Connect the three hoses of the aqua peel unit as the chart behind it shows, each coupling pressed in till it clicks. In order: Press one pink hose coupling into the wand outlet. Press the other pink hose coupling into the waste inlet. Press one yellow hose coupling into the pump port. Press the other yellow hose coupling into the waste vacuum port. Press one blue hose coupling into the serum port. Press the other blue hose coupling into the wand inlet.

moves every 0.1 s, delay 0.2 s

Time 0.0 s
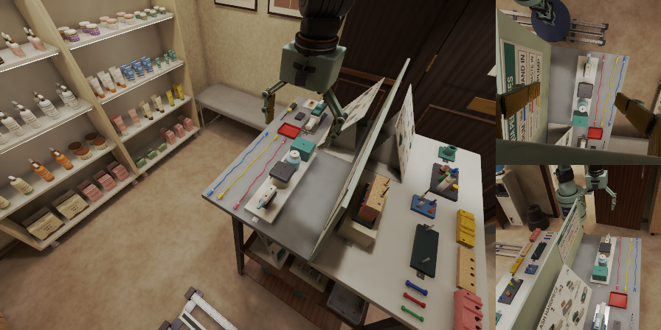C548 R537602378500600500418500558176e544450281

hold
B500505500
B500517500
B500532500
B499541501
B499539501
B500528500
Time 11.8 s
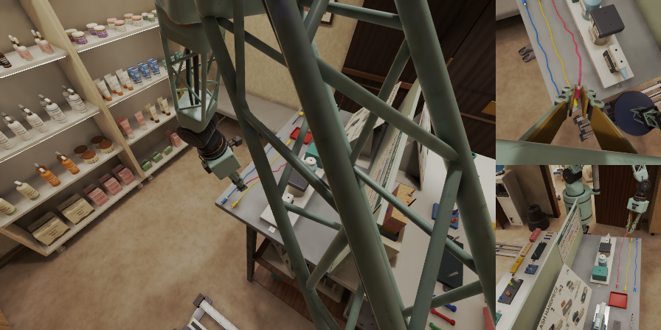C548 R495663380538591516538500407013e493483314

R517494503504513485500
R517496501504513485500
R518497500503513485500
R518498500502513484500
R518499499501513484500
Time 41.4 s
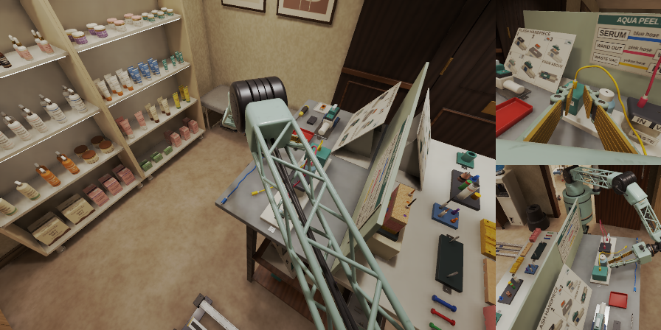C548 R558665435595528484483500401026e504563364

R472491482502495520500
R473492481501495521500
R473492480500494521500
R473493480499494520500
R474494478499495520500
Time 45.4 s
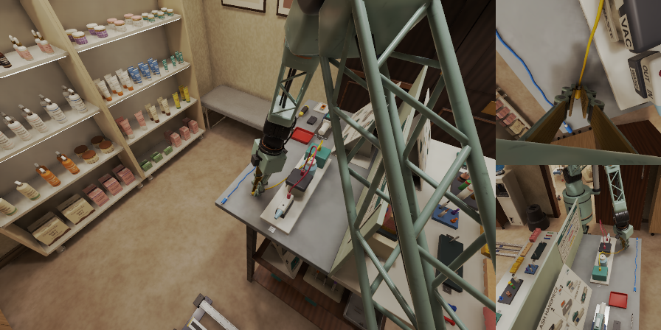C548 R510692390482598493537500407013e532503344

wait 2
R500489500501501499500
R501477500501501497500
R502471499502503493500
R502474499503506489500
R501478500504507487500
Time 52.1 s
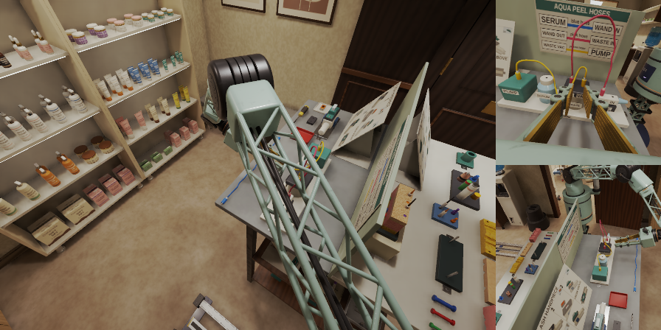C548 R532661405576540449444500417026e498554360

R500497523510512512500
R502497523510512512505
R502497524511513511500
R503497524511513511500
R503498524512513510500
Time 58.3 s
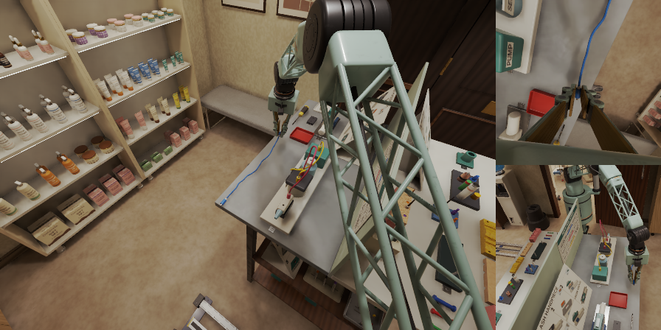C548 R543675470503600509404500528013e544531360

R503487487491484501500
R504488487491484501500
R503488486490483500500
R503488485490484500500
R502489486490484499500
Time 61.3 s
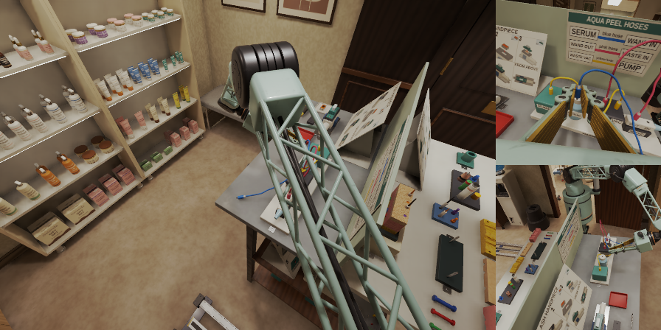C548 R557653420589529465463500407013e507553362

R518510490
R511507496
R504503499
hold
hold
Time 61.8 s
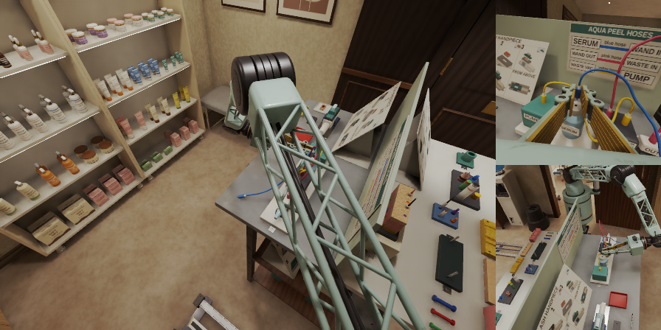C548 R565657415592519467466500406013e508556364

hold
hold
R500501500
R500505500500500499500
R500508500500500498500
R500508500
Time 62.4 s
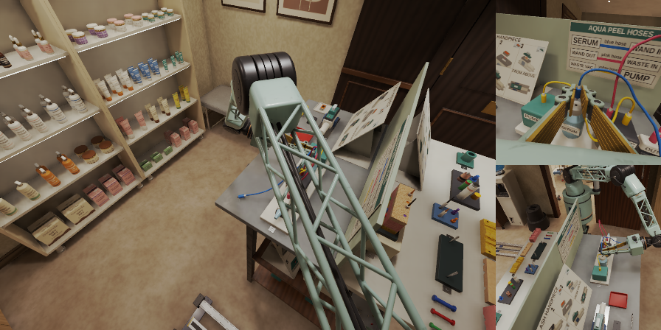C548 R565658415592519467466500406013e508556364

R499507500
R500506499
R500506500
R500505500
R500506500
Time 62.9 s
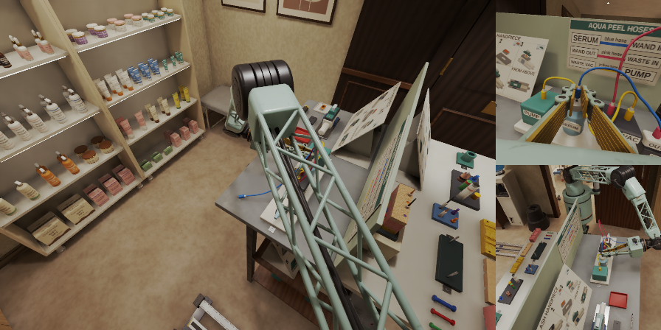C548 R565661415593518467466500406013e507561365

R500507500
R500507500
R500508500
R501509500
hold
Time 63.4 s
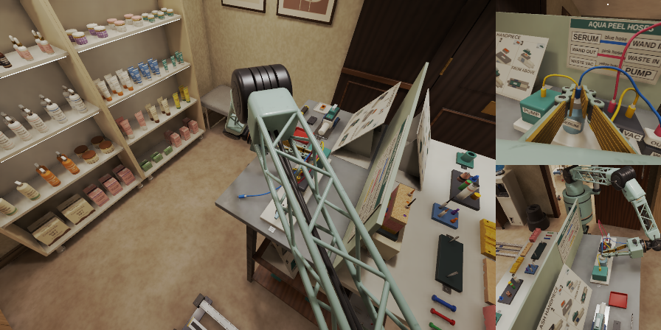C548 R564663416593516467466501406013e507563365

hold
hold
R500503500
R500501500500500501513
hold
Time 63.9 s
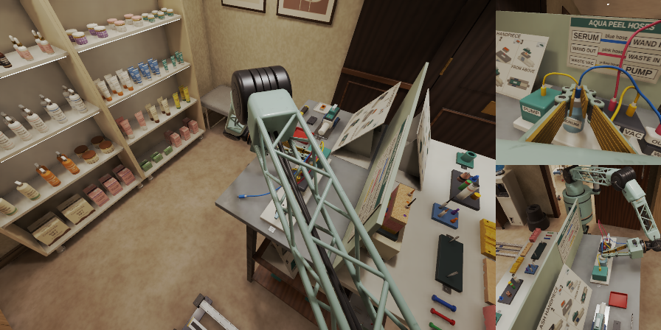C548 R564664415593517467466501406013e507563365

hold
hold
R499499500
R494498502
R487497504
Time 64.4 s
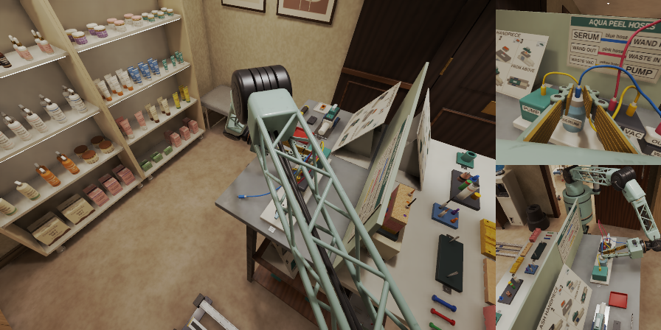C548 R564664415593517467466500406026e507563365

R478495506500500501500
R471494506500499502500
R466492504502498507500
R463492500505498513500
R465490495506497517500
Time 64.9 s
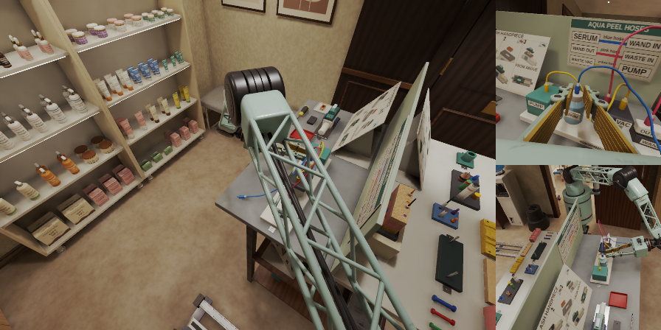C548 R552661418592522468467499405026e500561362

R467492493506497518506
R469493490505498519500
R469494489505498520500
R470494487505498520500
R470495485504498520500
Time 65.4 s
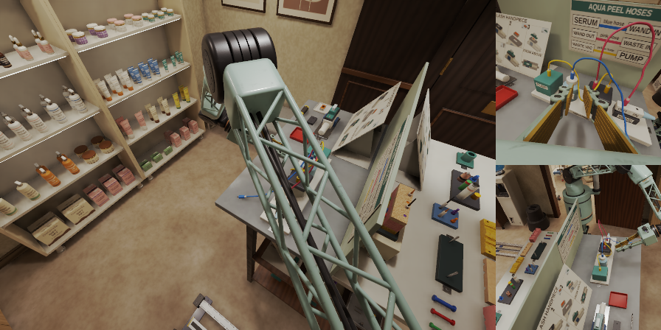C548 R535658414584548477473500404032e495534351

R471497484504498521500
R471497483504498521500
R472497483504498521500
R472499483503498521500
R472501482502499521500
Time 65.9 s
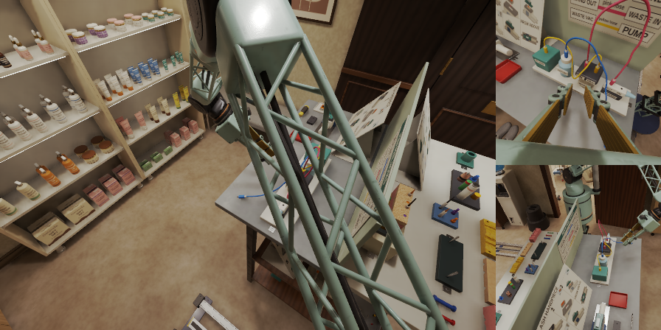C548 R518656405563577489480501402032e497508337

R472502481502498521500
R473503482502498521500
R473505481502498521500
R473508482501498521500
R474510481501497521500
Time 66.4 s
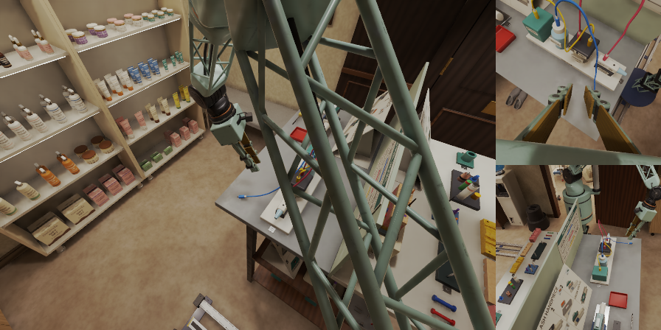C548 R504657397537593496485501401032e503490326

R474513482501497521500
R476517483501498519500
R482521488500499513500
R490521492499500508500
R495514497
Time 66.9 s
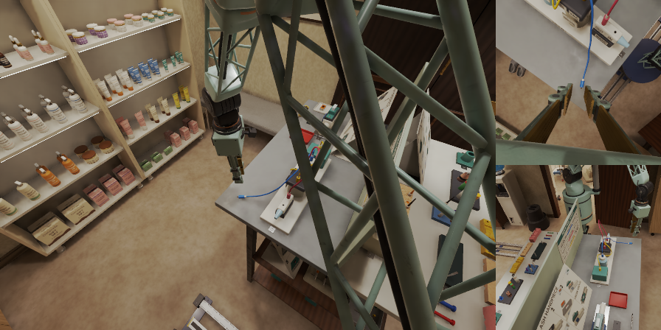C548 R489666387506600501491501400032e507485322

R499505499
hold
hold
hold
hold
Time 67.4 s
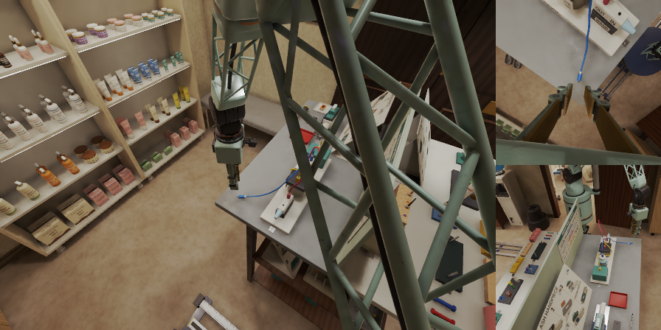C548 R488669386502600500490500400032e508486324

R508510499500501500496
R516520498500502500500
R518529498500503500500
R515532498500503500500
R509531498501502500500
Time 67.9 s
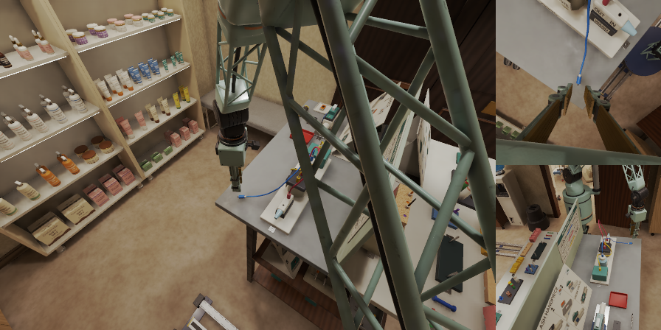C548 R492675385502600499488500401028e510490328

R505528499501501500493
R502520499
R500515500
R500507500
hold
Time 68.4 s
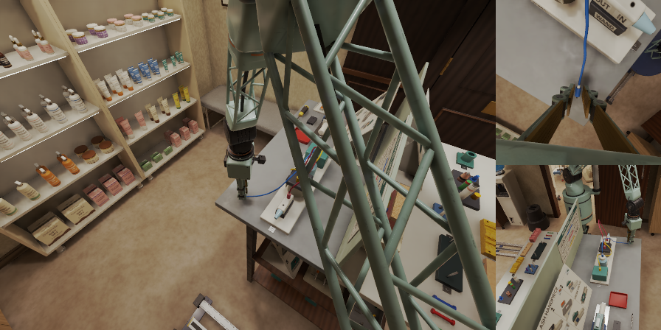C548 R495690384502600499485500401021e509499336

hold
R500500500500500500479
hold
hold
hold
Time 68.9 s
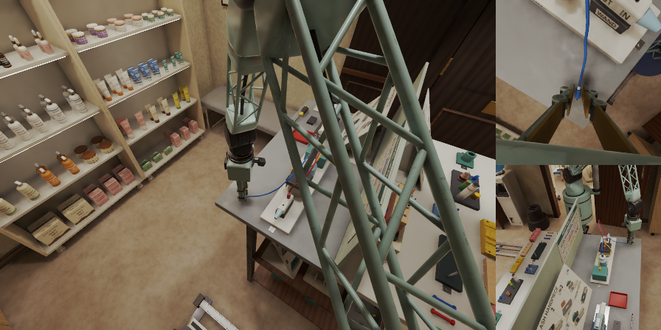C548 R495691384502600500485500401018e509499336

hold
hold
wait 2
R501489500500500499500
R501477499500501498500
R501469498498503493500
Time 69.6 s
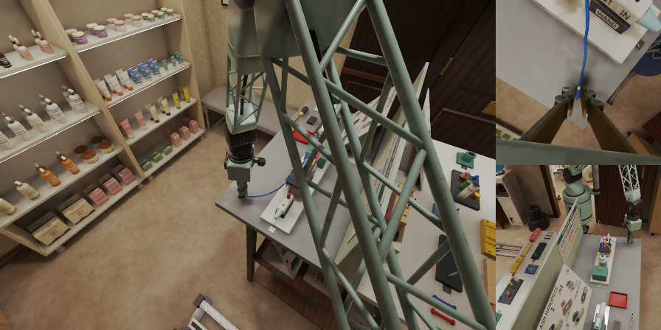C548 R496690384502600500485500401013e509498335

R502470498497505487500
R504473498496506482500
R506474498496506480500
R507477497496506480500
R509479496495506481500
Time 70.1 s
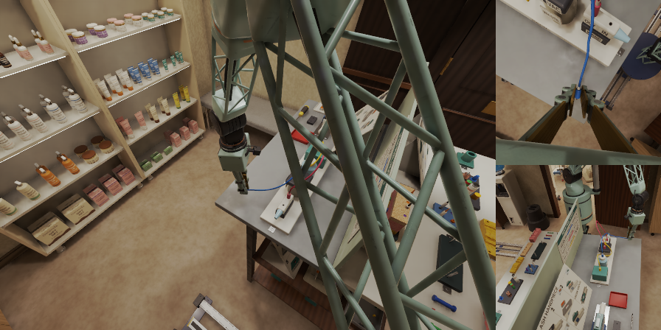C548 R497675383519598495478500402013e503492328

R511481495495506481500
R514483495494506481500
R515486494494506481500
R516489493493506481500
R517491492493506481500
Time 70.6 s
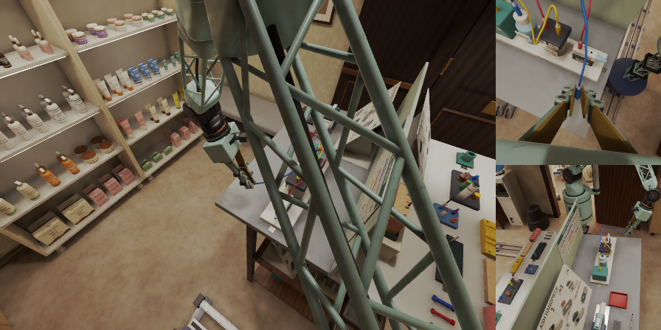C548 R504663380549585482466500406013e494499329

R518494492492505481500
R518496491492505481500
R518499491492506482500
R519501490491506482500
R519502490491506482500
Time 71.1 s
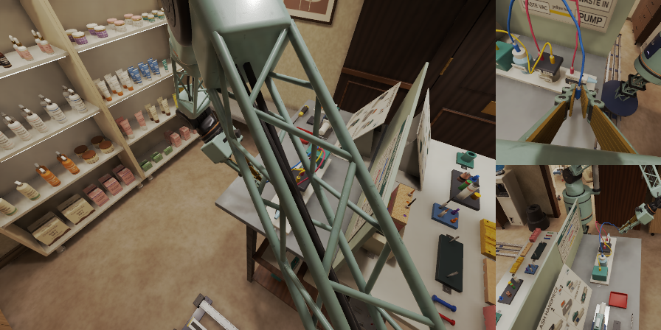C548 R512659376567566467456500410013e488514338

R518504490491506482500
R519506489490506483500
R521509488490505484500
R522511486491505486500
R521512486494503491500
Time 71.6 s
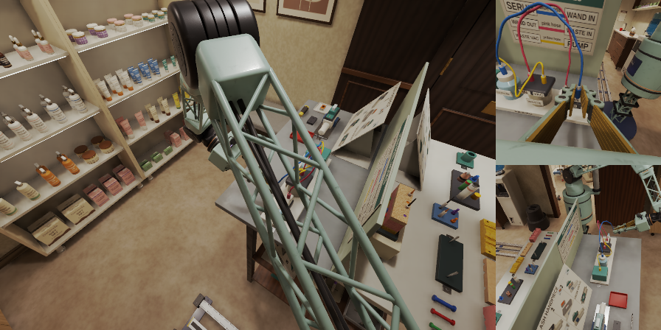C548 R523661371578539450446500416013e487536349

R517511489497501496500
R509506493
hold
hold
R500500500
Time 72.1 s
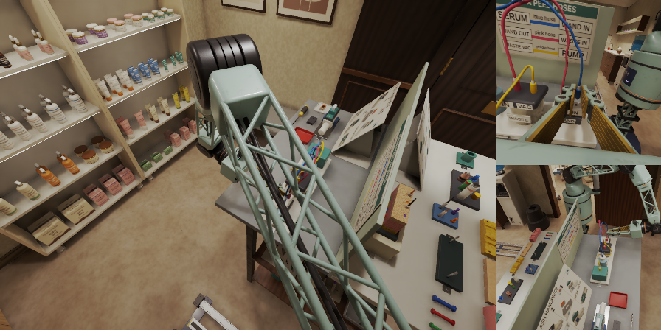C548 R531666365579526445443500418013e488544353

hold
hold
R500504500499500498500
R499508501
R499509501499500498500
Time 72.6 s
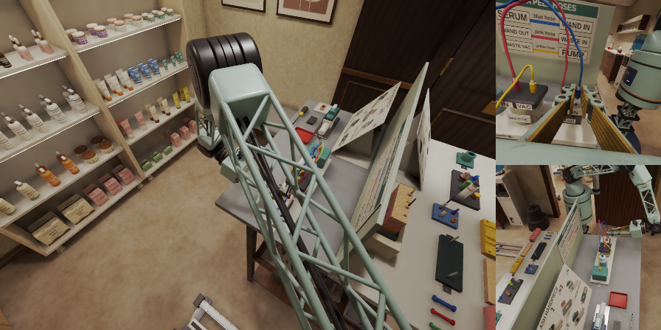C548 R531666366579526445443500418013e488545354

R500507500499500499500
R501506500
R500506500
R500505500
R500505500
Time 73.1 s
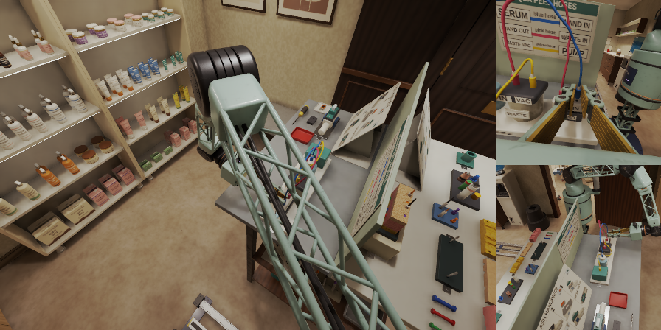C548 R530670366580523444443500418013e488550355

R500506500
R500507500
R500508500
R500509500
hold
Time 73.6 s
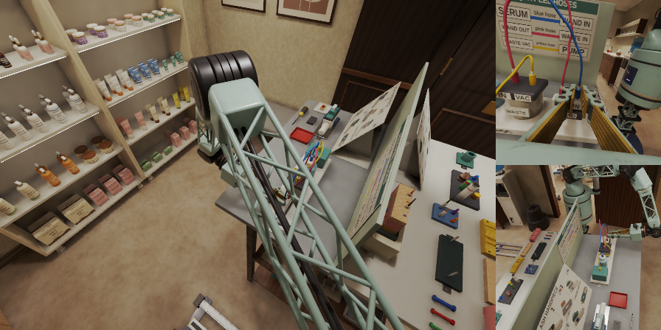C548 R530672366580522444443500418013e487553356

hold
hold
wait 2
R500502500
R500501500501500501513
R500500500
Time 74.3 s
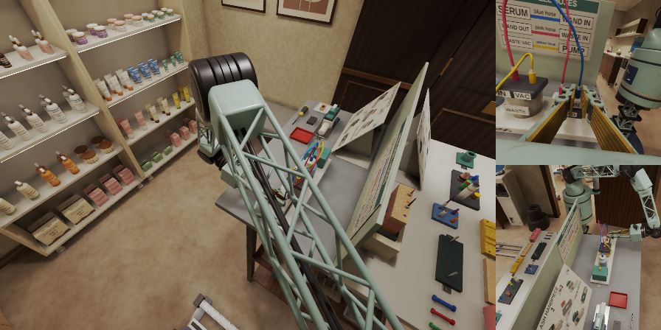C548 R530673366580522444443500418013e487553356

hold
hold
hold
hold
hold
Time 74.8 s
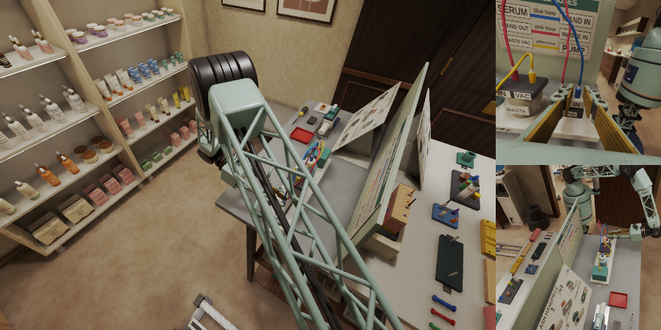C548 R530673366580523445443500418026e487552355

R495499503
R489497507
R482494512501500501500
R478492515502500503523
R473488518505500508500
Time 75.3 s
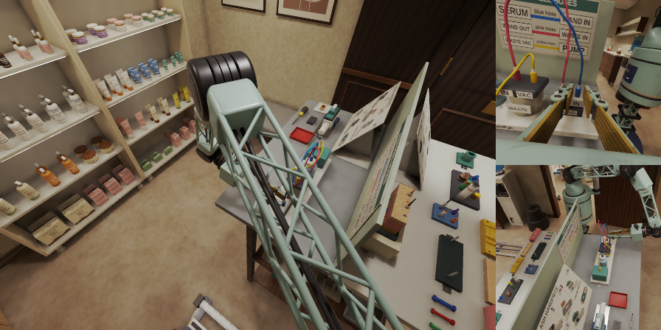C548 R526671369580524445443500418026e486553355

R470485520508500511500
R471480519509500513500
R473478518509500513500
R479478515507500511500
R485482510505500508500
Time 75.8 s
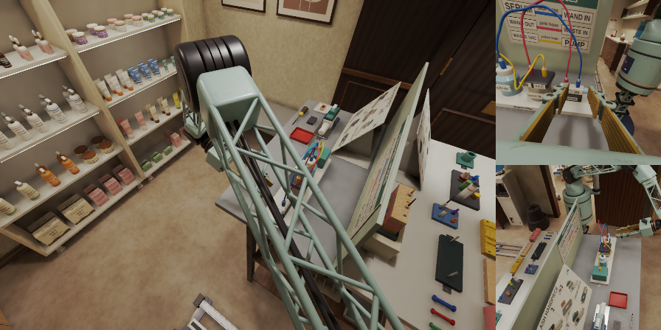C548 R511662379573545449443500418049e484538348

R493490506
hold
hold
hold
hold
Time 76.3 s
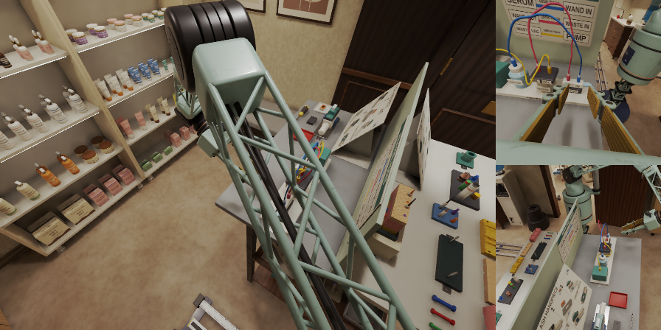C548 R507657382570553452443500418049e485531346

hold
hold
hold
hold
hold
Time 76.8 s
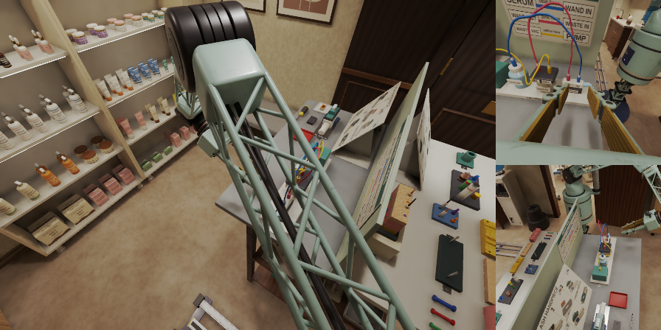C548 R507657382570552452443500418049e485531346

hold
hold
hold
hold
hold
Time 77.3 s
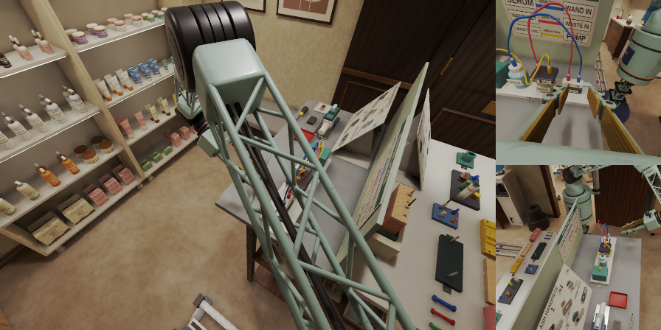C548 R507657382570552452443500418049e485531346

done
